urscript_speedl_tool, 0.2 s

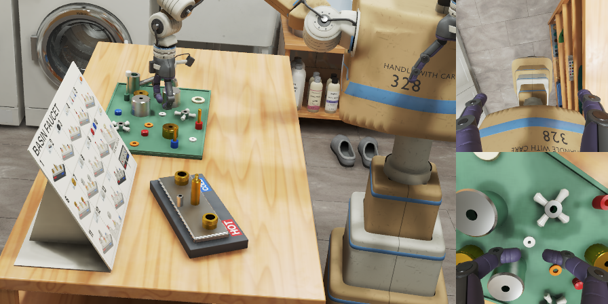R -111 910 1878, 0 100 -3, 41 -3 -91, 26, tips 0 -22 130, 0 21 131. L 522 624 1507, 0 100 0, -99 0 13, 126, tips 0 75 146, 0 -74 147. Base. Camera 1810, 4 48 87, 100 -8 0

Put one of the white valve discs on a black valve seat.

speedl(in_tool([0.012, -0.010, 0.043, 0.06, 0.03, -0.04]), a=5) # right
rq_move(202) # right
set_thumb([0.000, 0.000, 0.000]) # right
set_index([0.000, 0.000, 0.000]) # right
speedl(in_tool([0.000, 0.000, 0.000, 0.00, 0.00, 0.00]), a=5) # left
rq_move(0) # left
set_thumb([0.000, 0.000, 0.000]) # left
set_index([0.000, 0.000, 0.000]) # left
set_base([0.000, 0.000, 0.00])
